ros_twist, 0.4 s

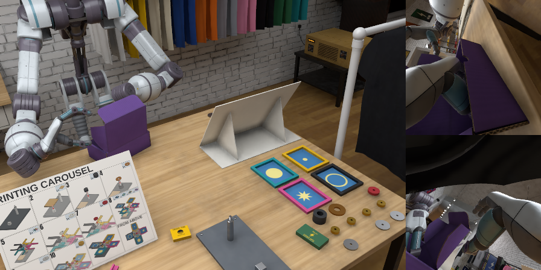R 801 -209 209, 16 97 -20, -20 23 95, 96, tips 21 -1 153, 30 116 155, 6 116 154. L 728 -51 23, 60 17 -78, -34 94 -5, 85, tips 20 -5 153, 29 -110 155, 6 -111 155. Base. Camera 2092 -444 907, -74 43 -52, 52 85 -4

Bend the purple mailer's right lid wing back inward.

right_twist: {linear: {x: -0.051, y: 0.053, z: 0.041}, angular: {x: 0.00, y: 0.00, z: 0.00}}
right_gripper: {position: 0.119}
right_thumb: {thumb_x: 0.000, thumb_y: -0.025, thumb_z: -0.002}
right_index: {index_x: 0.000, index_y: 0.024, index_z: -0.002}
right_middle: {middle_x: 0.000, middle_y: 0.028, middle_z: 0.000}
left_twist: {linear: {x: 0.000, y: 0.000, z: 0.000}, angular: {x: 0.00, y: 0.00, z: 0.00}}
left_gripper: {position: 0.069}
left_thumb: {thumb_x: -0.017, thumb_y: -0.013, thumb_z: -0.002}
left_index: {index_x: -0.013, index_y: 0.009, index_z: -0.003}
left_middle: {middle_x: 0.000, middle_y: 0.005, middle_z: 0.000}
cmd_vel: {linear: {x: 0.000, y: 0.000}, angular: {z: 0.000}}
